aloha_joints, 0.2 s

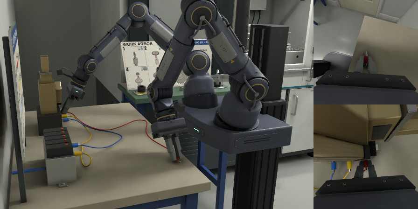R joints 10 45 3 86 -43 22 22, 636 -279 904, 48 0 -88, 0 -100 0, 12. L joints -9 43 6 124 -64 58 172, 332 222 866, -9 49 -87, 98 17 0, 12. Torso joints 538. Base. Camera 753 1159 1344, -34 -90 -28, -94 35 1
[-0.150, 0.757, 0.108, 2.166, -1.109, 1.019, 3.005, 0.11, 0.183, 0.782, 0.054, 1.501, -0.745, 0.390, 0.381, 0.11, 0.538, 0.000, 0.000, 0.000]

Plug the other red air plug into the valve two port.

[-0.153, 0.744, 0.113, 2.169, -1.102, 1.026, 2.991, 0.00, 0.181, 0.791, 0.049, 1.489, -0.752, 0.369, 0.384, 0.00, 0.538, 0.000, 0.000, 0.000]
